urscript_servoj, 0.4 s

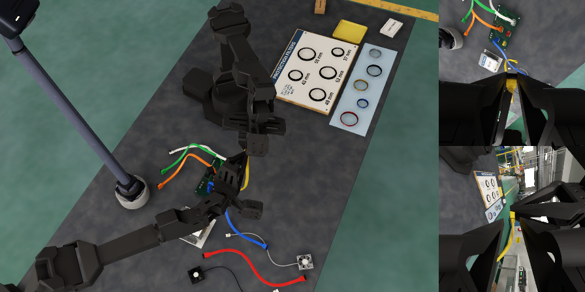R joints 58 34 60 79 35 12, 324 168 288, -5 99 -17, 8 17 98, 22. L joints 41 2 75 12 100 -14, 314 196 295, -9 -19 -98, 83 53 -18, 13. Camera 643 -285 1234, -35 40 -85, 82 57 -7
servoj([1.0112, 0.5938, 1.0481, 1.3834, 0.6122, 0.2055]) # right
rq_move(169) # right
servoj([0.7111, 0.0303, 1.3115, 0.2087, 1.7423, -0.2451]) # left
rq_move(203) # left

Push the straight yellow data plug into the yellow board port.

servoj([1.0112, 0.5953, 1.0466, 1.3834, 0.6121, 0.2055]) # right
rq_move(242) # left
